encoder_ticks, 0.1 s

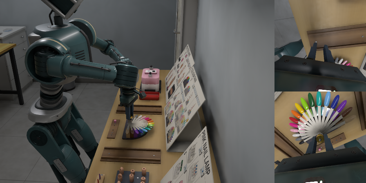R joints 86 11 -113 107 -102 69 -62, 334 8 83, 1 0 -100, -32 -95 0, 25. L joints 31 61 -61 133 54 -89 135, 284 229 73, 0 1 -100, 94 -35 0, 23. Torso joints 419. Base. Camera 486 -1242 781, -8 91 -41, 100 8 -1
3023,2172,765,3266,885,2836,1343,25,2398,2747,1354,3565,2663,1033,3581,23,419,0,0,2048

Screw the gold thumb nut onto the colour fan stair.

2995,2184,788,3263,869,2855,1672,0,2396,2746,1353,3563,2660,1035,3580,23,420,0,0,2048
